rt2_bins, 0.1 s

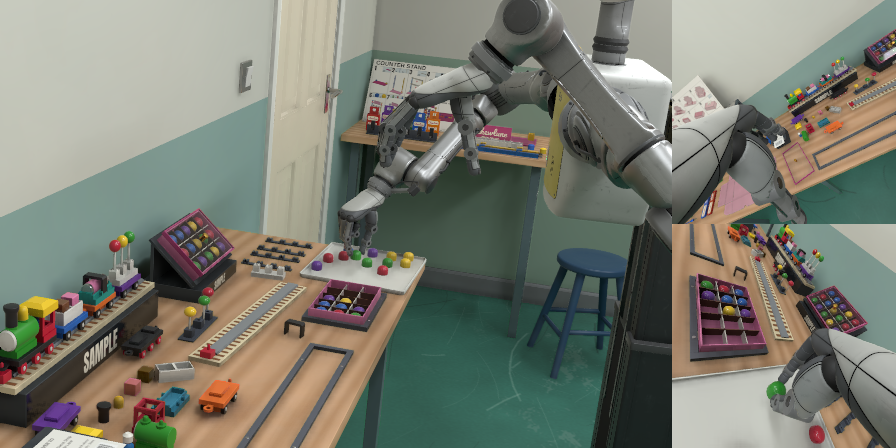R 520 -343 76, 0 0 -100, 78 63 0, 9, tips 15 32 134, 17 66 135, 7 47 72, -11 44 64. L 349 540 506, 0 0 -100, -100 0 0, 104, tips 9 10 133, 25 -112 135, 6 -113 135, -11 -113 131. Base. Camera 324 1904 802, 11 -95 -28, -99 -13 8

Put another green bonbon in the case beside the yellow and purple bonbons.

0 124 146 128 128 128 128 255 128 128 128 128 128 128 128 128 128 128 128 127 128 128 128 128 128 128 0 128 128 128 128 128 128 128 128 128 128 128 128 128 128 128
